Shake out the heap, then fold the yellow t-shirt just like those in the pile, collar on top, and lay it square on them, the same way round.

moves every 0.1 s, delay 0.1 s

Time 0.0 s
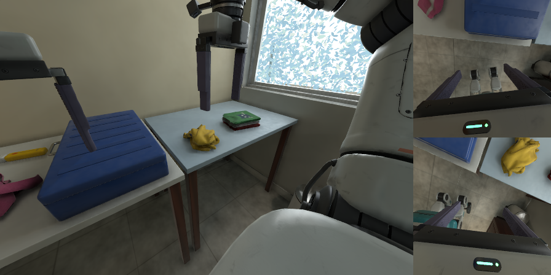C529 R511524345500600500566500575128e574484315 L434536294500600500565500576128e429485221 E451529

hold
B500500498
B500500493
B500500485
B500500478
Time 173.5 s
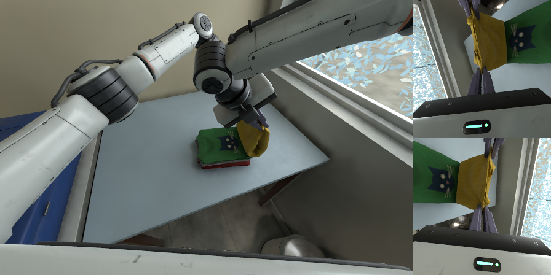C550 R544576328560575526576436510007e568494291 L539576364565575491424564490006e454536308 E503550

R486510498500500501500 L486510498500500501500e481505502
R485509498 L485509498
R484509497500500501500 L483509498
R483509497 L482510498499501501500
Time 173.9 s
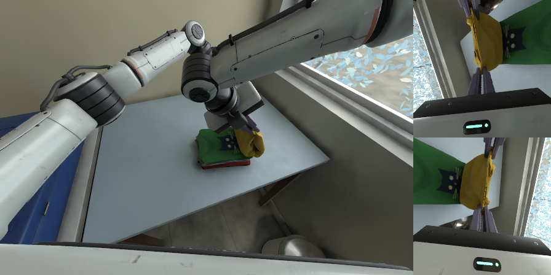C550 R538580327560576525576436510007e563497293 L533580363565576492424564490006e445539309 E503550

R482510497500500501500 L483510498
R484511498 L484510497500500501500
R484511498499501502500e486506502 L484511497501499502500
R484511498 L484512498
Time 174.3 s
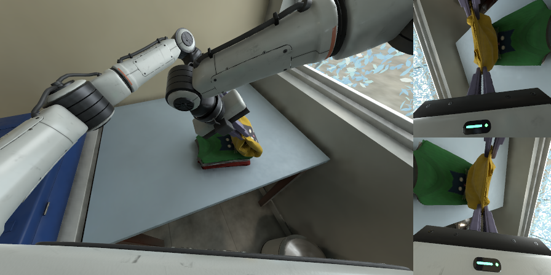C550 R530584326559577525577437510007e557500295 L525584362564577491423563490006e437542309 E503550

R485512498500500502500 L485512498500500502500
R485513498500500502500 L486512498
R486512498499500502500 L486512498500500502500
R487512498499501502500 L486512498501500502500
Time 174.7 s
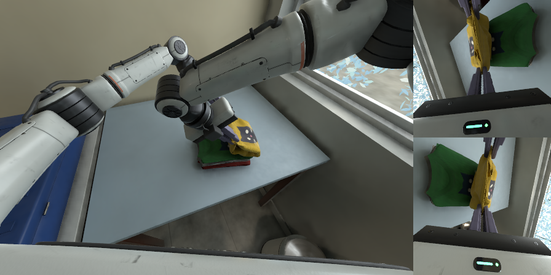C550 R523589325557578524579439510007e551504296 L518589362561578492421561489006e431545308 E503550

R488513498499501502500 L487513498501500502500
R488513498499500502500 L488513498500500502500
R488513499500500502500 L489513499500500502500e492501498
R489513499500500502500 L490513499500500502500
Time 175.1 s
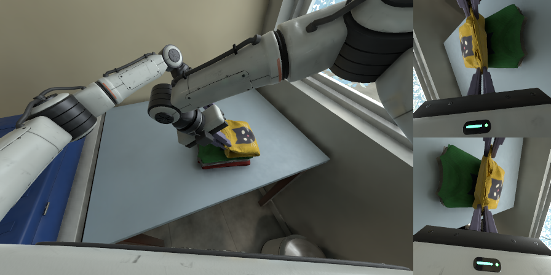C550 R518595324555580522580442511007e547508297 L513595361559580493419558490006e426548307 E503550

R492510499500500502500 L492510499500499502500
R495507499500501502500 L495508499500500502500
R497504500 L497504499
R499501500
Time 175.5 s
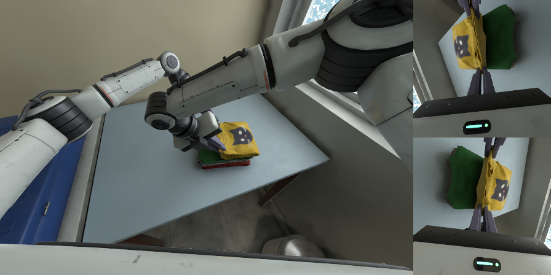C550 R514600324553582521582444511007e544512298 L509600360557582493418556489006e424549306 E503550

hold
hold
hold
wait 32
R498502500 L498501500
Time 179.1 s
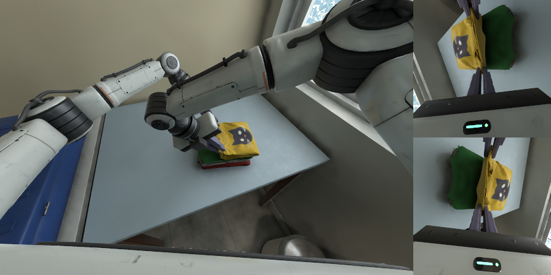C550 R514600324553582521582444510007e544512298 L509600360557582493418556489006e424549306 E503550

R496503500499500501500 L496503500500500501500
R493504499499500502500 L493505500500500502500
R491505499500500503500 L491506499500500503500
R491507499500500503500 L491506499500500503500
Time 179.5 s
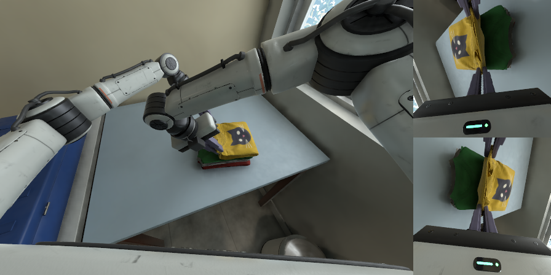C550 R511601323551583521583446511007e544513298 L507602360555583493417554489006e423549306 E503550

R492507499500500503500 L492506499500500503500
R492507499500500503500 L493507499500500503500
R492508499500500503500 L493508499500500503500
R493509499499500503500 L493508499499500503500
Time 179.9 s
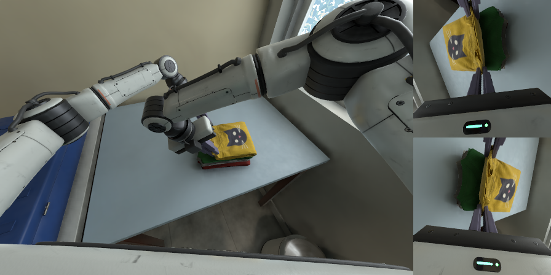C550 R508605323548585521586449511007e543515298 L503605360551585493414551489006e421549306 E503550

R494508499499500503500e498502500 L493508499499500503500
R496506499 L495507499
R497505499500500502500 L496506500500500502500
R498504500
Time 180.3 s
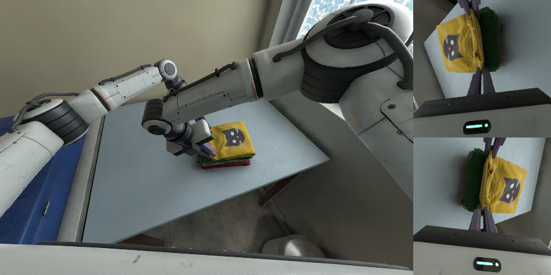C550 R506608323545587520587452512007e542516298 L501608359549587492413548488006e421550306 E503550

R499502500
hold
hold
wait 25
R498501500499501505500 L498501500500500504500
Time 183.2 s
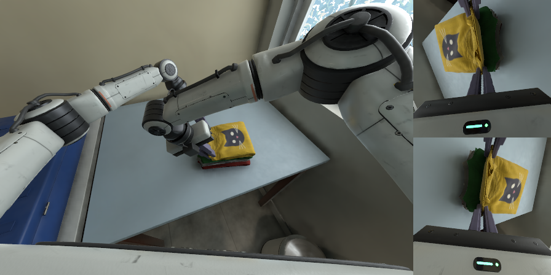C550 R505608323545587520587453512007e542516298 L500608359548587492413547488006e421550306 E503550

R497502501497501508500 L495502501501499508500
R496503501497500510500 L495502500500500510500
R496503500498500509500 L495503499499500509500
R497502499499500506500 L496502500499500506500
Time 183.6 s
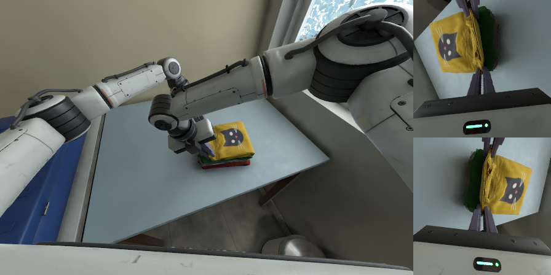C550 R504608323537591517591461512008e547516300 L499608359540591493409539488006e424548307 E503550

hold
R498502500
hold
hold
hold
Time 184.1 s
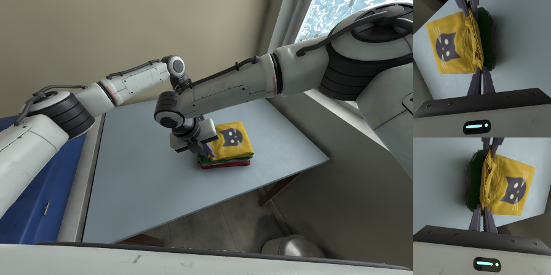C550 R504608323533593517593465512008e550516300 L498609359535593492407534488006e426546307 E503550

R498502500499500505508 L498501500500500504510
R497502500498500509516 L498501500499500508518
R497502499498500511500 L498501500499500511500
R495503499498500512520 L496502500498500512522
